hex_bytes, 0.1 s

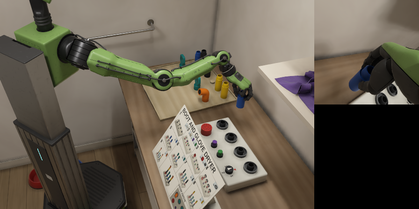R 381 983 1152, 11 99 1, 82 -8 -57, 28, tips 16 25 124, 25 68 125, 6 68 125, -10 43 55. Base. Camera 1187, -1 67 75, 100 2 0

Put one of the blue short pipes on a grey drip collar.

8057FC7FE800800800DBE800800800800800800800800800800800800800800792
